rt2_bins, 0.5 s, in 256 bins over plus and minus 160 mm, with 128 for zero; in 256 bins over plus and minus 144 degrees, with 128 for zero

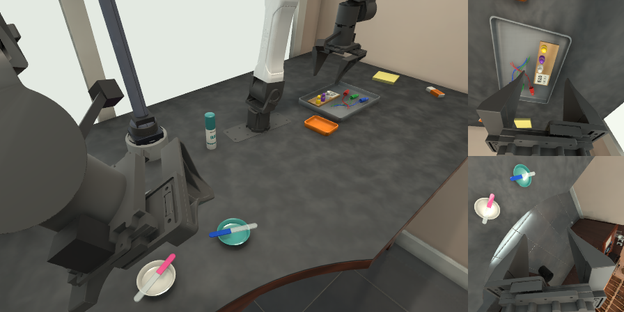R 412 -80 208, 18 59 -79, 28 74 61, 75. L 54 558 90, -1 -1 -100, -99 -13 1, 75. Camera 623 -146 447, -66 43 -61, 54 84 0

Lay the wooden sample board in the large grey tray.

0 128 128 128 128 128 128 0 128 127 134 128 128 128 0
